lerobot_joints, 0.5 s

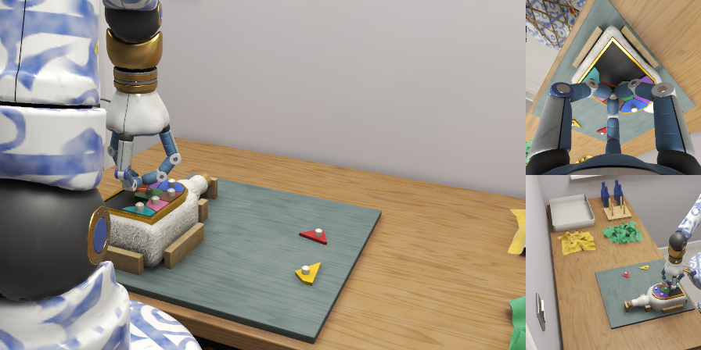R joints -38 13 7 119 -1 46 11, 330 270 117, 1 3 -100, 82 57 3, 7, tips 0 -12 131, 10 5 132, -10 6 131. Torso joints 477. Base. Camera -115 -420 456, 67 65 -36, 71 -70 5
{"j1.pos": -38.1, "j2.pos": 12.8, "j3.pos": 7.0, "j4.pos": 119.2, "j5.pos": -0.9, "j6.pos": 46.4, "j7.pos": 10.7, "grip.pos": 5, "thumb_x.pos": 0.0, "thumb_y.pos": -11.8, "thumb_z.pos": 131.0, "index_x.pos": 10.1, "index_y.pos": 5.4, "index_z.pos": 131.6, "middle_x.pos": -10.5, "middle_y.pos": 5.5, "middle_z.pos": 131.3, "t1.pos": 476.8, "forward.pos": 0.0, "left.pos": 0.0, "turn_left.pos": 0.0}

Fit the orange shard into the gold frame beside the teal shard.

{"j1.pos": -38.4, "j2.pos": 13.7, "j3.pos": 7.3, "j4.pos": 120.4, "j5.pos": -0.7, "j6.pos": 44.6, "j7.pos": 11.0, "grip.pos": 0, "thumb_x.pos": 0.0, "thumb_y.pos": -7.7, "thumb_z.pos": 128.4, "index_x.pos": 2.4, "index_y.pos": 1.7, "index_z.pos": 125.9, "middle_x.pos": -2.8, "middle_y.pos": 2.0, "middle_z.pos": 125.6, "t1.pos": 476.8, "forward.pos": 0.1, "left.pos": -0.1, "turn_left.pos": 0.0}
